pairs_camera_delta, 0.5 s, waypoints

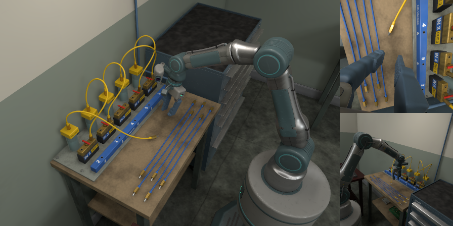R -20 -21 1356, -26 73 63, -63 -62 46, 30. Base. Camera 1051, 3 -71 -70

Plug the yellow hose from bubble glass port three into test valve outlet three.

position x=-45 y=+90 z=-11 rotation rx=+0.9 ry=+9.5 rz=+6.6 | base forward=+0 left=+0 turn_left=+0.0
